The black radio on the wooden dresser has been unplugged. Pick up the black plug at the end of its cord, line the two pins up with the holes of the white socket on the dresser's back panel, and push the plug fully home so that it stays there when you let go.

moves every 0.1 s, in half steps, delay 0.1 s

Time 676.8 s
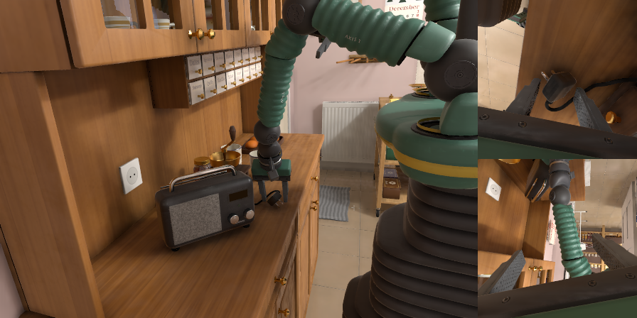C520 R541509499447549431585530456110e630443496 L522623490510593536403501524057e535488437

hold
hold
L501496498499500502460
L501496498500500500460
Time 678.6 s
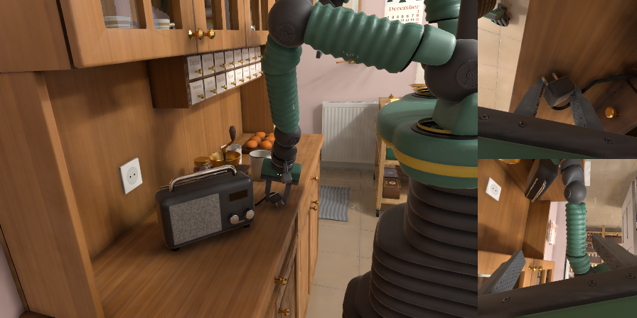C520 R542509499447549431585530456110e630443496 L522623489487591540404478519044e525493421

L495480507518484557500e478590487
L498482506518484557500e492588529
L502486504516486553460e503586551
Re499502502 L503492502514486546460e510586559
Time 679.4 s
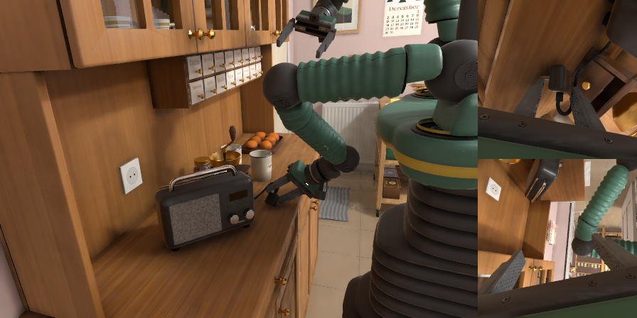C520 R541509499447549431585530456110e630443496 L521619490433557547433426495045e522524425

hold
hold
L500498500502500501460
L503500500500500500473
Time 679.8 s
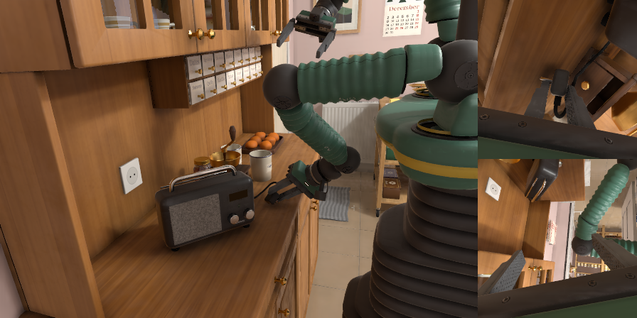C520 R541509499447549431585530456110e630443496 L521619490433557547434425495024e522525426

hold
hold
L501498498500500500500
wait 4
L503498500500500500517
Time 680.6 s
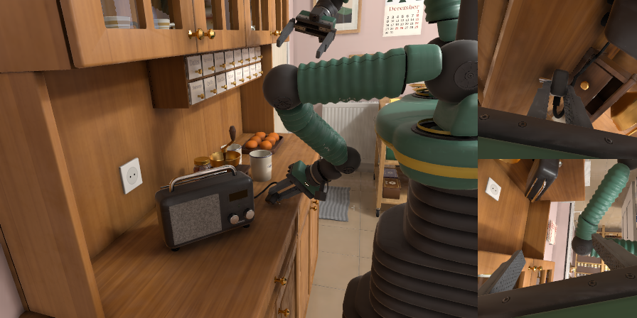C520 R541509499447549431585530456110e630443496 L521619490432556547434425494023e522525426

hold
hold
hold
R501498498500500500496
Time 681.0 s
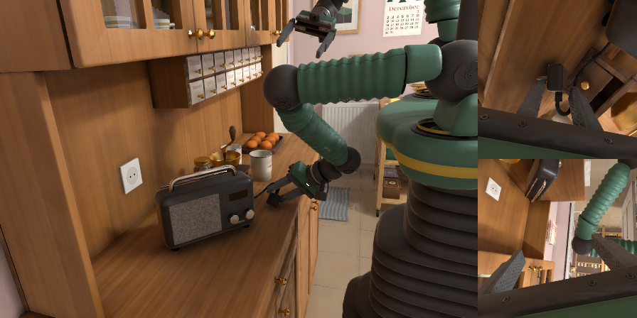C520 R541509499447549431585530456110e630443496 L521619490432556547434425494040e522525426

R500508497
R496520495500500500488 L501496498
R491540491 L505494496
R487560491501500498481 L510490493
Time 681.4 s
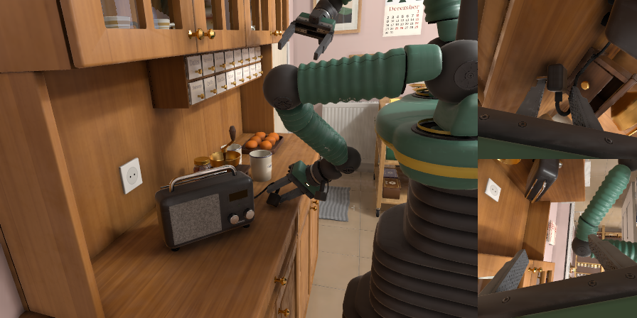C520 R541511498447549431585530456094e629443497 L521619490432556547434425494040e522525426

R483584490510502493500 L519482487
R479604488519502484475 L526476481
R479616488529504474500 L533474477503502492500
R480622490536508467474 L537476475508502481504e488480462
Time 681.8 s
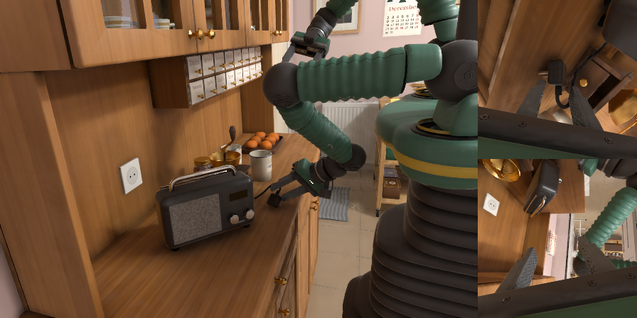C520 R537528497449556434586528457061e621445501 L524616488432556547434425494040e522523426

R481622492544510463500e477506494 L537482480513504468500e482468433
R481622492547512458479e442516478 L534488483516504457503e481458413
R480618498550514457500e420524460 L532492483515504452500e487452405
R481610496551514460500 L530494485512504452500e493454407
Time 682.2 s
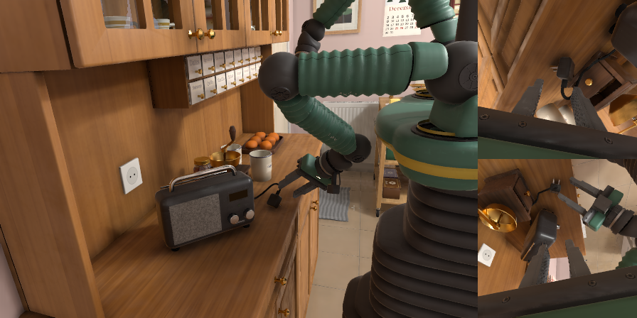C520 R533555495465583456589515458021e612448500 L531612484446565553420441491047e519517414

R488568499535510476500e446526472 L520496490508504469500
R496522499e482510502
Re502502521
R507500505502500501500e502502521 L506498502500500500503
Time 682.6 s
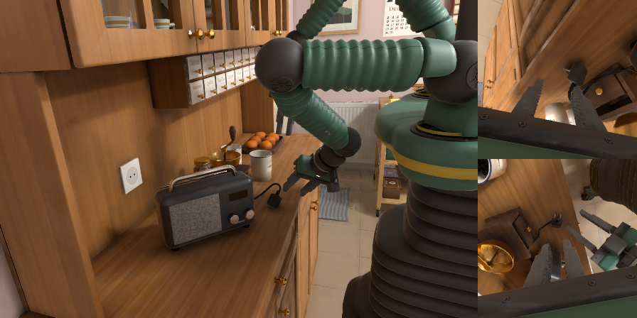C520 R529570494481596479589507455020e600453495 L535612482463572558408462490047e518511402

R499536504515504489500e465522490 L514498498502500484500
R490580500534510473500e421552446 L524498490506500465500
R486572495532508476500e427550451 L519498487506502467500
R492532494517504490500e468524490
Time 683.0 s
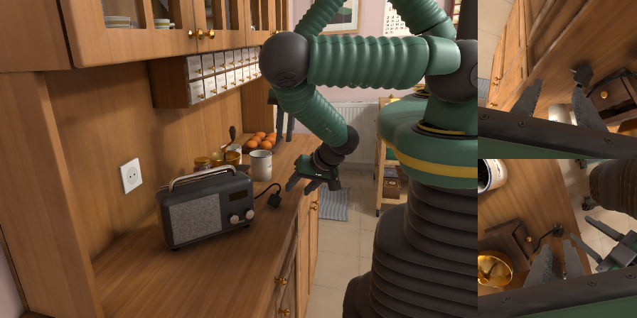C520 R529578496489599489588504453020e593458493 L538612482471575559405472489050e518509396

Re495504521 L505496496
R507498505503500500500e499504526 L509496504500500497500
R501532506513502492500e466532493 L517498500500500486500
R492574501528504481500e428572453 L527500490501500471503
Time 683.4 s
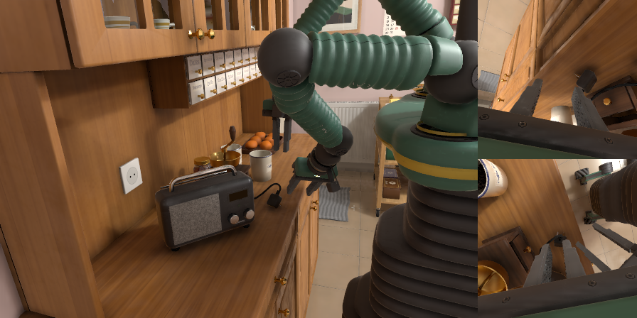C520 R528583494495600498588504452020e589461494 L539612480478576561403480489050e519508392

R485590494532502476500e420590448 L524500483502500470500
R484578491528502481500e434588465 L516500484503500478500
R491554496518500488500e457564484 L510498493501500488500
R498532499511500495500e476540493
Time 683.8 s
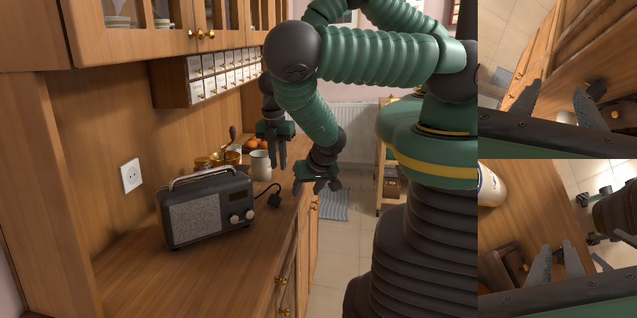C520 R525599494509598516587500450020e575477486 L543612478492578561401498489053e520506386

R503512502506500499500e488520499
Re496508499 L505498503
hold
hold
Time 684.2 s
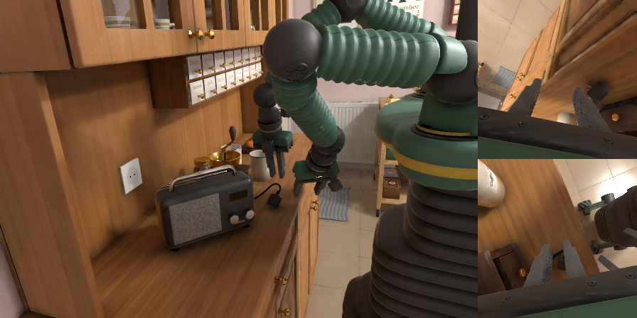C520 R525604494512597521587500450020e572482485 L544612477493579561401500489053e520505386

R501498498
hold
hold
R504496501 L505498503
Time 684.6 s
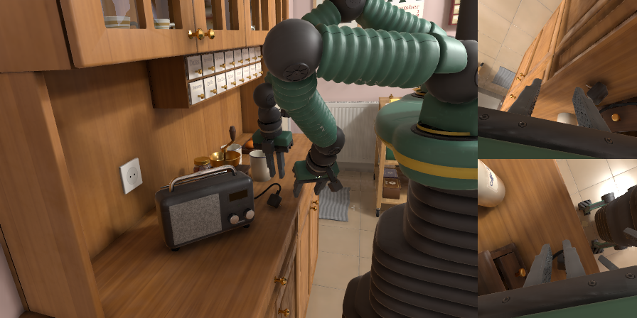C520 R524604494512597521587500450020e572482485 L544612477493579561401500489053e520505386

hold
hold
hold
Re499502512
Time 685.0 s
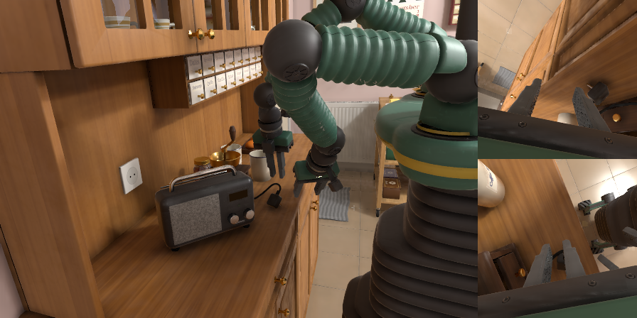C520 R525604494512597521587500450020e572482485 L544612478493579561401500489053e520505386

R504496501e496506534
Re495510555
Re495516565
Re496522568
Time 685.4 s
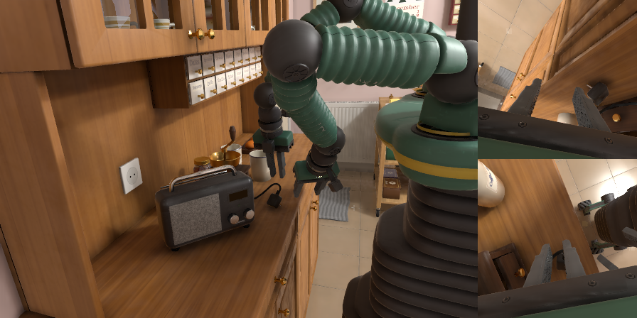C520 R525603494512597522587500450020e572482491 L544612478493579561401500489053e520505386

R502498501e496528568
Re497534569
Re498540568
Re500548566
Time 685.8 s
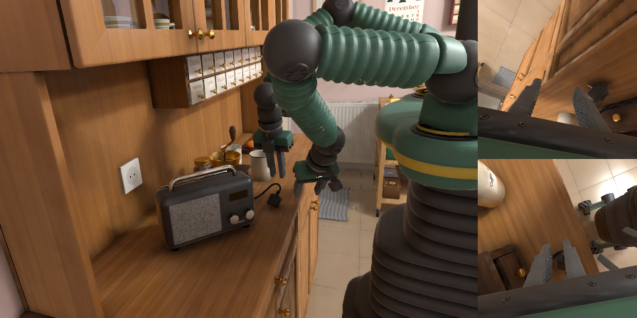C520 R525603494512597521587500450020e571487505 L544612478493579561401500489053e520505386

Re501556564
Re502566563
Re502572556
Re506578551
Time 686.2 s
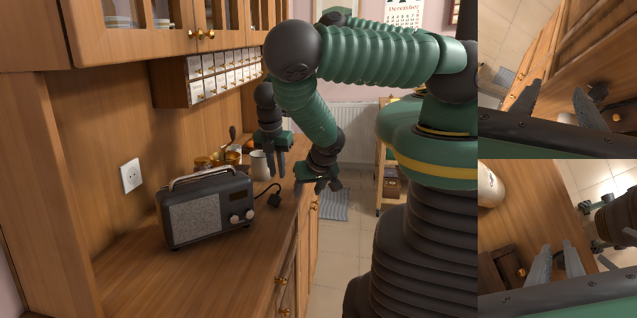C520 R525603494512597521587500450020e572498519 L544612478493579561401500489053e520505386

R503498500e505584541
R504498501499496502512e511576537 L500498500502502501500
R507500500498488503500e514544529 L497494498505502503500
R511502498494476508500 L491492496510504507500
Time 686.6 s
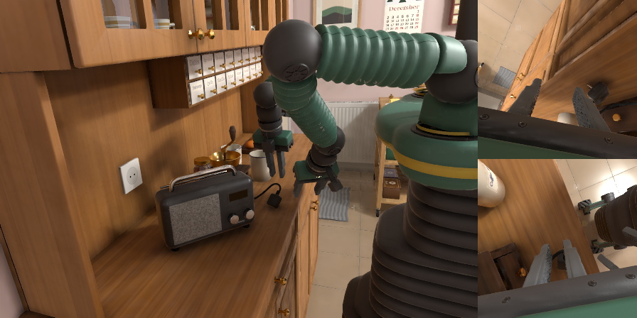C520 R525603494511597521587500451028e574514529 L544612478493579561401500489053e520506386

R515502496491460516500 L483488490518506513500
R515502496489446522500 L475482487524508517500
R515504496491438526500e550500560 L473480486528508520500
R512504496495434528500e555514561 L470480486528508520500
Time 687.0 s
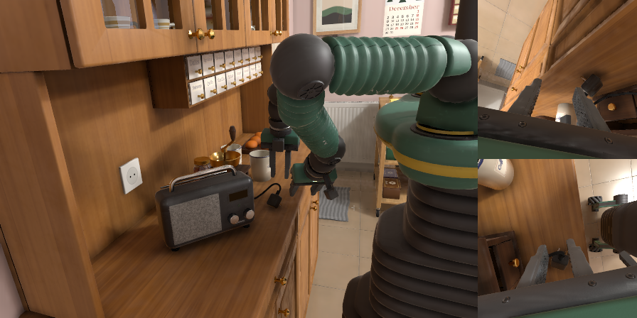C520 R526604494496598517597508475032e580513537 L540610476490570570400493493053e522512373

R510502497498432530500e555510554 L469480485526506519500
R507502497502432531500e554498548 L469482485521504515500
R507502497506434533500 L472484485511502508500
R505502496509436536500 L476486485505502503500
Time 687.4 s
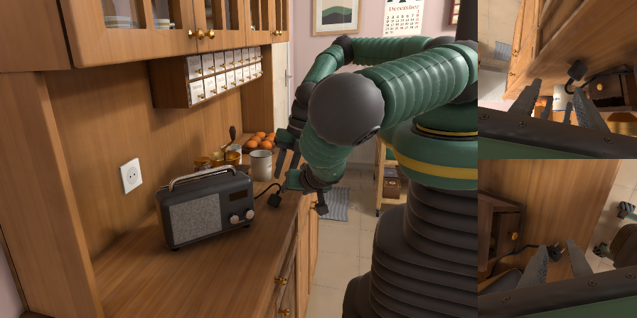C520 R528605493469595507593529523032e591514549 L533607473486555582402481495053e533524353

R505502496515438538500 L483490490
R502502497518440540500 L491494496
R500502497523442541500 L497496498
R499502494522450538500e554554528 Le500500500
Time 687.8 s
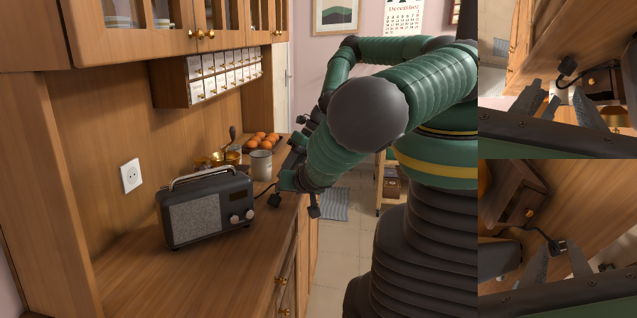C520 R528606492444583496562545564032e601515555 L529605471486553584402480496053e536524349

R499504494516464529500e577606530
R495506497512476521500e615676518
R493506500512482518500e639714484
R490506500508490513500e604668461
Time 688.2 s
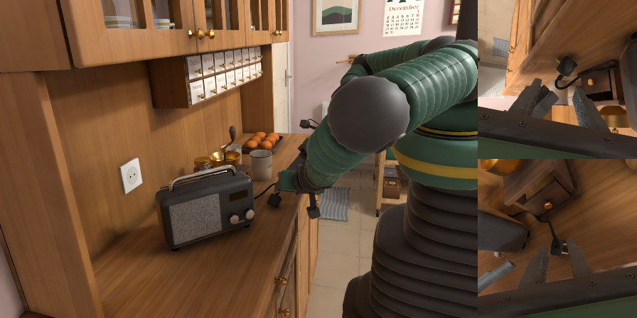C520 R528608491430571488532545583032e618536561 L528605470486553584402480496053e536524349

R488510496e546592464
R485516494e509544477
R483516496e500528483
R488510496e499520487 L500498500
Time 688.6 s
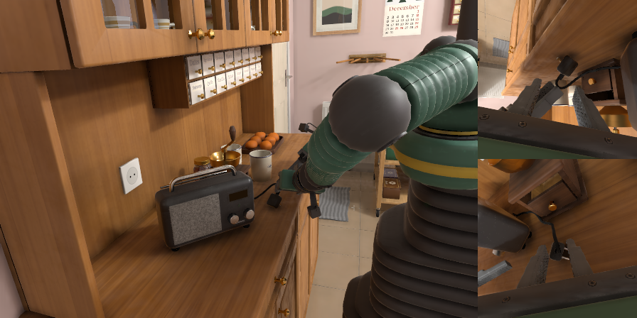C520 R525611491427567487525544586032e631560554 L529605471485553584402480496053e536524349

R494504498499500502468e499512492
Re500506497
hold
hold
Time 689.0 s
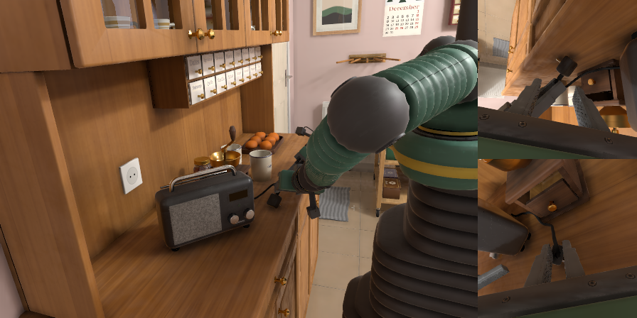C520 R523612490427567487525544586012e631563552 L528605471486553584402480496053e536524349

hold
hold
R503494500500496500500
R504490498498492503500
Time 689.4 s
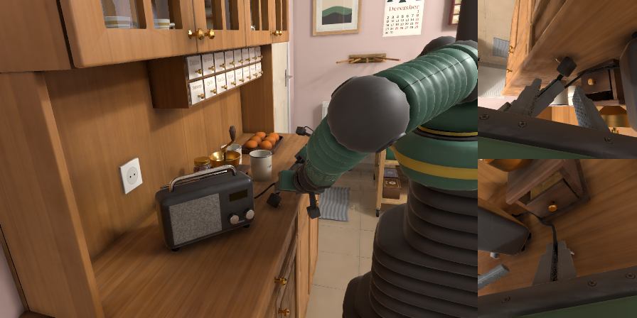C520 R523612490426566487525545586005e631563552 L528605471485553584402480496053e536524349

R505486496493480507500
R510486497487468511500e534456529
R510484497482460514500e530440534
R510484497480458518500e501412540
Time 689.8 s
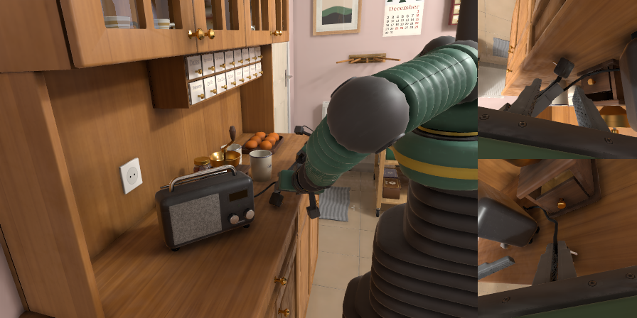C520 R524610489427561471508550586005e634558556 L528605471486553584402480496053e536524349

R508486496480456518500
R507486497480456518500
R501486498480456518500
R502486497480456518500
